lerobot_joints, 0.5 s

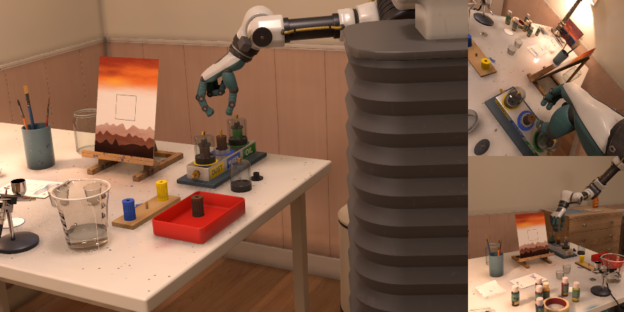R joints -7 43 98 34 -53 14, 423 -457 880, 0 0 -100, 100 -10 0, 30, tips 15 25 124, 24 69 125, 6 69 125, -10 40 66, -21 39 60. Torso joints 446. Base. Camera 205 1306 1338, 10 -95 -31, -99 -9 -6
{"j1.pos": -7.4, "j2.pos": 43.2, "j3.pos": 98.4, "j4.pos": 34.1, "j5.pos": -52.5, "j6.pos": 14.3, "grip.pos": 31, "thumb_x.pos": 15.2, "thumb_y.pos": 24.6, "thumb_z.pos": 124.5, "index_x.pos": 24.2, "index_y.pos": 69.4, "index_z.pos": 125.0, "middle_x.pos": 5.9, "middle_y.pos": 69.0, "middle_z.pos": 125.1, "ring_x.pos": -9.6, "ring_y.pos": 40.3, "ring_z.pos": 66.0, "little_x.pos": -20.9, "little_y.pos": 39.1, "little_z.pos": 59.5, "t1.pos": 446.4, "forward.pos": 0.0, "left.pos": 0.0, "turn_left.pos": 0.0}

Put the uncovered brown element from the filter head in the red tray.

{"j1.pos": -4.7, "j2.pos": 36.3, "j3.pos": 89.5, "j4.pos": 32.0, "j5.pos": -48.0, "j6.pos": 7.1, "grip.pos": 31, "thumb_x.pos": 15.4, "thumb_y.pos": 24.6, "thumb_z.pos": 123.6, "index_x.pos": 24.2, "index_y.pos": 69.7, "index_z.pos": 125.0, "middle_x.pos": 6.1, "middle_y.pos": 69.4, "middle_z.pos": 124.9, "ring_x.pos": -9.6, "ring_y.pos": 40.4, "ring_z.pos": 66.0, "little_x.pos": -20.6, "little_y.pos": 39.1, "little_z.pos": 59.7, "t1.pos": 446.4, "forward.pos": 0.0, "left.pos": -0.1, "turn_left.pos": 0.0}
